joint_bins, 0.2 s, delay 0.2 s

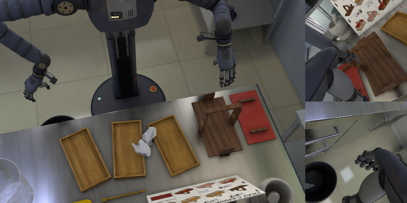R joints 5 90 -78 126 5 -63 142, 191 -456 879, -13 9 -99, 48 -87 -14, 77, tips 15 1 124, 21 93 125, 4 93 125, -13 94 121, -28 94 107. L joints -16 49 26 135 50 -85 19, 393 378 1104, 0 0 -100, -100 0 0, 96, tips 15 12 123, 21 -106 124, 4 -106 125, -13 -107 122, -28 -104 102. Torso joints 858. Base. Camera 1168 -112 2396, -47 11 -87, 21 98 1

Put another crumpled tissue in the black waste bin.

142 103 143 137 140 96 102 204 128 128 128 128 128 128 128 128 128 128 128 128 128 128 128 128 128 128 128 128 128 128 255 128 128 128 128 128 128 128 128 128 128 128 128 128 128 128 128 128 128 128
